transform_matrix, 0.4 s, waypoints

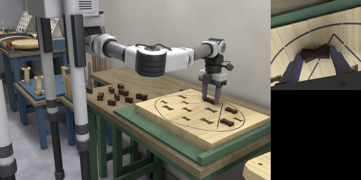R 637 -324 67, 0 0 -100, -1 -100 0, 54. Base. Camera -272 -1023 485, 56 76 -33, 81 -59 0
matrix: 1.000 -0.006 -0.004 0.637 -0.006 -1.000 -0.004 -0.324 -0.004 0.004 -1.000 0.067; gripper: 0.054
base: 0.000 0.000 0.000

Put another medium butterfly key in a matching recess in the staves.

matrix: 1.000 -0.007 -0.003 0.637 -0.007 -1.000 -0.005 -0.324 -0.003 0.005 -1.000 0.077; gripper: 0.064
